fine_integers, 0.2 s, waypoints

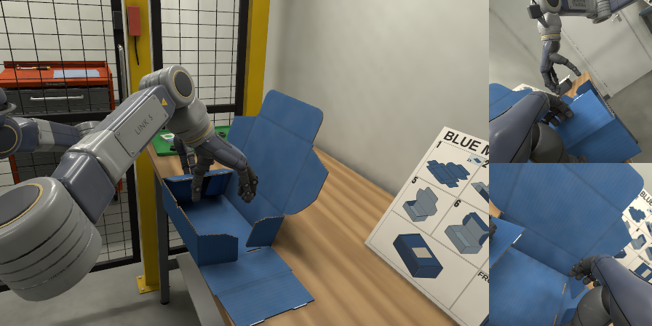R 571 -62 980, -6 2 -100, 99 12 -6, 81, tips 15 -1 124, 21 94 125, 4 97 126, -12 95 122, -27 93 108. L 533 129 942, 12 -47 -87, -20 85 -49, 62, tips 15 -8 125, 21 -85 125, 4 -87 125, -13 -85 122, -27 -88 110. Base. Camera 453 -671 1321, 24 88 -40, 97 -24 6
57117,-6175,97960,-20437,-23050,447,8106,1499,-69,12441,2122,9399,12548,443,9675,12563,-1245,9536,12166,-2710,9321,10766,53331,12937,94204,-3450,29591,-7677,6226,1463,-843,12468,2096,-8453,12538,411,-8684,12517,-1273,-8540,12208,-2736,-8828,10951,0,0,0

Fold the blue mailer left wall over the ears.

61942,-6462,97145,-23247,-20556,-943,7335,1498,674,12462,2122,9182,12547,441,9509,12564,-1244,9297,12166,-2783,9402,10708,53337,12987,94020,-3469,29658,-7545,6072,1480,-872,12455,2089,-8453,12538,411,-8184,12517,-1269,-8561,12209,-2731,-8825,10958,38,40,4
